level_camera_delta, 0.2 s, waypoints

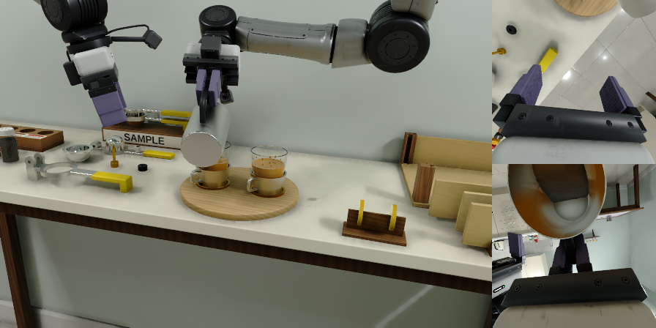R -62 123 686, -6 56 -83, 100 0 -7, 10. L -220 155 682, 25 97 7, 28 0 -96, 94. Base. Camera 331, 1 34 94, 100 -4 0

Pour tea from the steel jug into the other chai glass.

R500503496505500499490 L501500500500499501500 B500500500
